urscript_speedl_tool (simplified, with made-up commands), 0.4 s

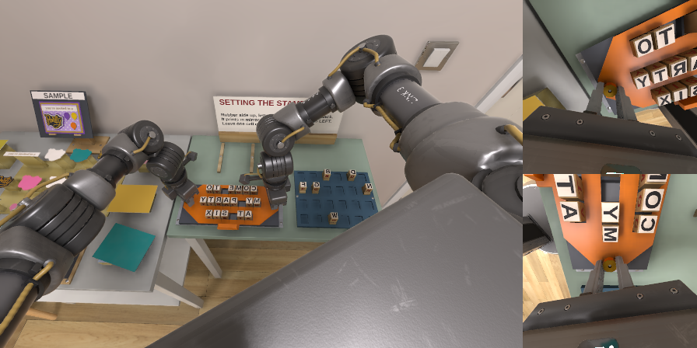R 38 683 361, 1 100 0, -21 0 98, 22. L -239 682 368, 0 100 0, 79 0 -61, 23. Base. Head -28 55. Camera 717, 0 82 57, 100 0 0

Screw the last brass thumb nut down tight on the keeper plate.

right: speedl(in_tool([0.000, 0.000, 0.000, -0.01, 0.01, 2.17]), a=5)
right: rq_move(255)
left: speedl(in_tool([0.000, 0.000, 0.000, 0.00, 0.01, 2.18]), a=5)
left: rq_move(255)
set_base([0.000, 0.000, 0.000])
set_head([0.00, 0.00])
